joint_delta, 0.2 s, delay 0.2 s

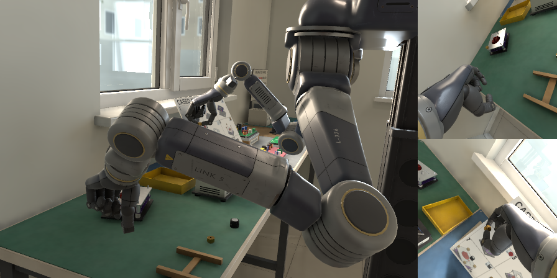R joints 44 39 -43 111 38 -93 0, 502 -200 177, 8 4 -100, 93 35 9, 4, tips 17 33 106, 19 59 108, 6 45 62, -10 43 56, -22 42 51. L joints 106 49 -75 100 81 -82 -50, 369 407 97, 6 -3 -100, -82 57 -6, 14, tips 17 -27 106, 17 -68 108, 6 -44 74, -10 -40 66, -21 -39 60. Torso joints 536. Base. Camera 6 882 386, 38 -90 -21, -92 -40 5

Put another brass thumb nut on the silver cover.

R363528452446444561590496t501505498i501494497m500500500r500500500l501499501 L500500500500501500500501t499501500i500499499m500500500l500500500 B500500500
